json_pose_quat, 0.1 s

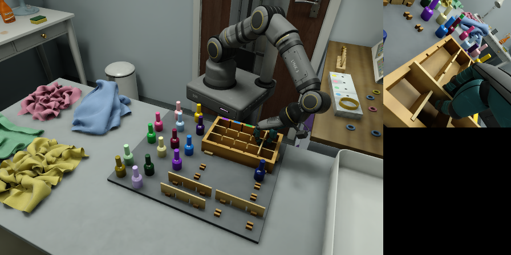R 299 347 838, 3 -2 -100, 29 -96 3, 0, tips 13 32 104, 18 44 105, 3 45 105. Base. Camera 948 589 1439, -59 -50 -64, -65 76 1
{"arm": {"position": [0.299, 0.347, 0.838], "rotation": [0.013, 0.989, 0.149, 0.013], "gripper": 0.000, "thumb": [0.013, 0.032, 0.104], "index": [0.018, 0.044, 0.105], "middle": [0.003, 0.045, 0.105]}, "base": [0.000, 0.000, 0.000]}

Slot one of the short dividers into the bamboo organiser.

{"arm": {"position": [0.301, 0.347, 0.830], "rotation": [0.013, 0.989, 0.149, 0.014], "thumb": [0.013, 0.040, 0.101], "index": [0.017, 0.040, 0.102], "middle": [0.004, 0.042, 0.103]}, "base": [0.000, 0.000, -0.001]}
